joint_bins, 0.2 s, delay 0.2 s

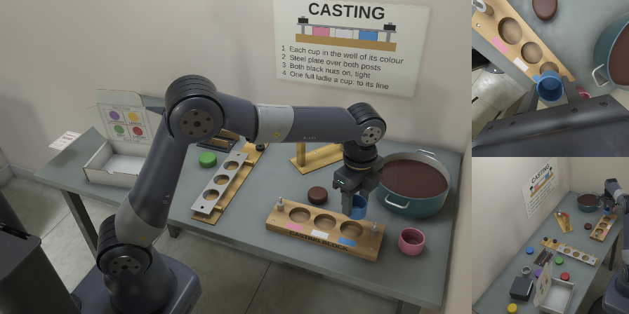R joints 54 38 65 0 76 -117, 367 -425 112, 1 -1 -100, 89 -45 1, 47. Torso joints 402. Base. Camera -336 -528 824, 68 39 -62, 42 -90 -10

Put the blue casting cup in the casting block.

128 132 134 128 120 128 106 128 128 128 128
